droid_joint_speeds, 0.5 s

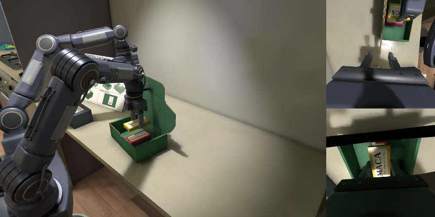R joints -18 36 8 83 -24 71 33, 495 -68 107, 0 0 -100, 2 -100 0, 54. L joints -4 40 24 52 -20 92 -66, 566 107 232, 0 -26 -97, -100 -2 1, 46. Torso joints 404. Base. Camera 129 -807 599, 50 73 -46, 82 -57 -2

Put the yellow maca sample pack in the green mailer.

[0.01, 0.06, -0.01, 0.05, -0.02, -0.11, 0.01, 0.53, 0.00, 0.00, 0.00, 0.00, 0.00, 0.00, 0.00, 0.59, 0.000, 0.000, 0.000, 0.000]
